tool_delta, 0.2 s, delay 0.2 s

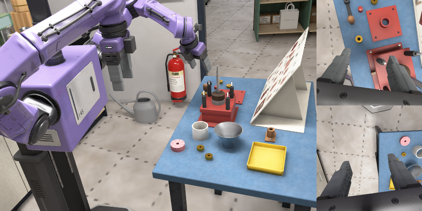R -132 342 751, 0 100 0, 22 0 98, 66. L 117 517 1188, 31 90 31, 72 -1 -69, 66. Base. Camera 710, -6 50 87, 99 11 0

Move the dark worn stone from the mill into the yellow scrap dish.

R500499500500500500500 L448569464487501527500 B500500500
